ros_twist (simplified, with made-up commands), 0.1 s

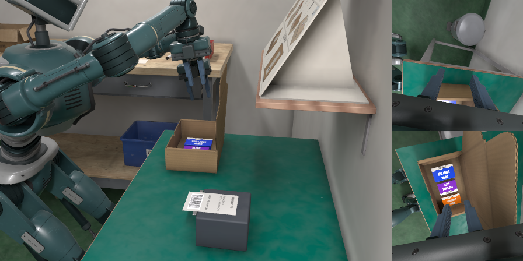R 475 43 240, 19 1 -98, 98 -1 19, 26. L 454 254 126, 22 0 -98, 98 0 22, 50. Base. Camera 647 -1086 568, -14 91 -39, 99 15 -1

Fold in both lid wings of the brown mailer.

right_twist: {linear: {x: 0.146, y: -0.091, z: 0.194}, angular: {x: -0.01, y: -0.26, z: 0.00}}
right_gripper: {position: 0.000}
left_twist: {linear: {x: 0.000, y: 0.000, z: 0.000}, angular: {x: 0.00, y: 0.00, z: 0.00}}
left_gripper: {position: 0.050}
cmd_vel: {linear: {x: 0.000, y: 0.000}, angular: {z: 0.00}}
